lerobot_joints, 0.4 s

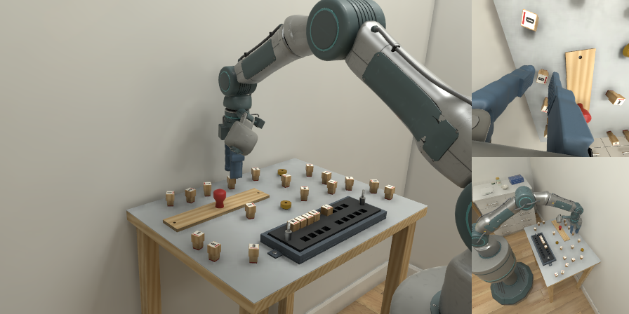R joints 16 53 65 0 61 -75, 704 -188 50, 0 1 -100, -86 52 1, 29. Torso joints 109. Camera -35 643 494, 63 -70 -34, -74 -67 2
{"j1.pos": 15.8, "j2.pos": 53.4, "j3.pos": 65.2, "j4.pos": 0.4, "j5.pos": 61.4, "j6.pos": -74.8, "grip.pos": 32, "t1.pos": 109.4}

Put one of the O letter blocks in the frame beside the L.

{"j1.pos": 15.8, "j2.pos": 55.4, "j3.pos": 64.7, "j4.pos": 0.4, "j5.pos": 59.9, "j6.pos": -74.9, "grip.pos": 32, "t1.pos": 109.4}
